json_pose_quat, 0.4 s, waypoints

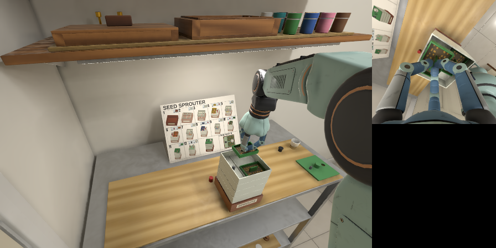R 451 -158 242, 9 0 -100, -100 -3 -9, 1, tips 0 -11 146, 7 5 145, -5 5 145. Base. Head -16 34. Camera 59 186 662, 80 -23 -56, -28 -96 0
{"arm": {"position": [0.451, -0.158, 0.242], "rotation": [0.033, -0.716, 0.696, -0.033], "gripper": 0.001, "thumb": [0.000, -0.011, 0.146], "index": [0.007, 0.005, 0.145], "middle": [-0.005, 0.005, 0.145]}, "base": [0.000, 0.000, 0.000], "head": [-0.279, 0.595]}

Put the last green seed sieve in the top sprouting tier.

{"arm": {"position": [0.451, -0.160, 0.206], "rotation": [0.027, -0.717, 0.696, -0.023], "gripper": 0.000, "thumb": [0.000, -0.001, 0.142], "index": [-0.002, -0.001, 0.139], "middle": [0.004, -0.003, 0.138]}}
